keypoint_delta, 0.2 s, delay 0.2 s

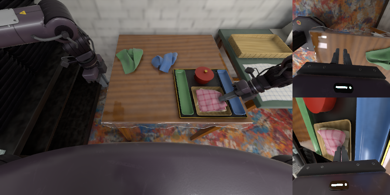R 385 513 286, -57 82 0, 82 57 -1, 3. L -195 438 332, 14 99 0, 1 0 100, 13. Base. Head 0 60. Camera 1250, 0 87 50, 100 0 0

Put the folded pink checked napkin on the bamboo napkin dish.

R500500500489493500509507500 L500500500500500500500500500 B500500500
